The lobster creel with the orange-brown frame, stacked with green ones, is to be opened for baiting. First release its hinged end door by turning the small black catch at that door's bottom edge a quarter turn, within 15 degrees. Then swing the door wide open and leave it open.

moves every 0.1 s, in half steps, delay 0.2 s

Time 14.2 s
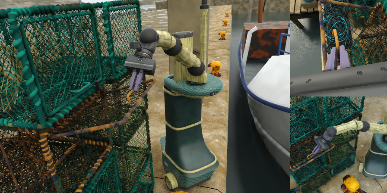C523 R483576442469571436406486530008e532558548

hold
hold
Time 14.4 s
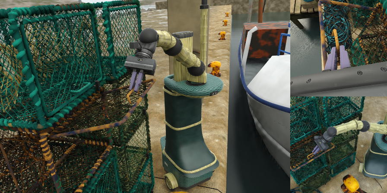C523 R483576442469570436406485530024e532558548

R498500502
R503490510
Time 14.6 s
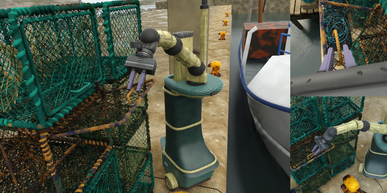C523 R483576442468570436406485530024e532557548

R508476521
R512452535
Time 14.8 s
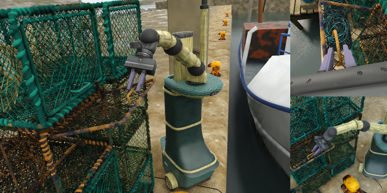C523 R484575442468570436406485531024e532556549

R515432546
R517422550
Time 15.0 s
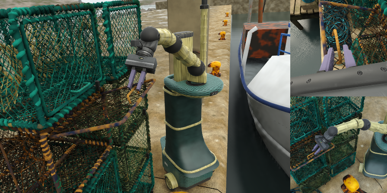C523 R484572445468570436406485531024e533551553

R513418550500500500540
R510426543500500498540
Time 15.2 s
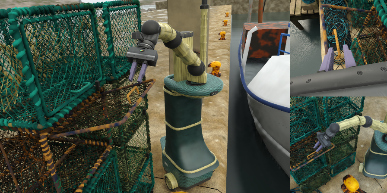C523 R487562451468570436406485531024e534546558

R507442533500500500534
R504466519
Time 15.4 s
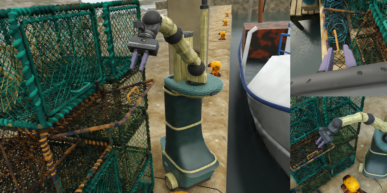C523 R487555455468569436406485531046e535542560

R501484508500500500500
hold
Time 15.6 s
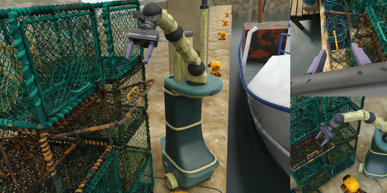C523 R488550458468569436406485531064e536541562

hold
hold
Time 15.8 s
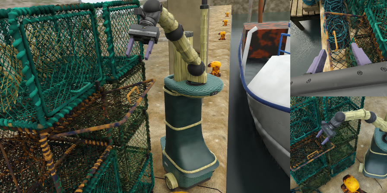C523 R488549459468570436406485531070e536541561

hold
hold
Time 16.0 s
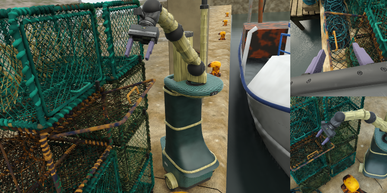C523 R488549459468570436406485531070e536541561

hold
hold
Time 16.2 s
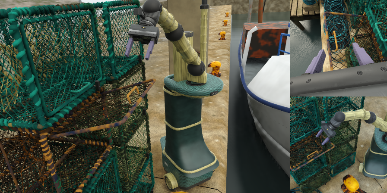C523 R488549459468570436406485531070e536541561

hold
hold
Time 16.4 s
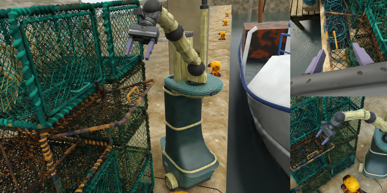C523 R488549459468570436406485531070e536541561

hold
hold
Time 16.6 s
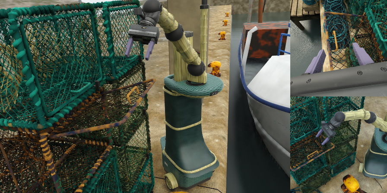C523 R488549459468570436406485531070e536541561

done
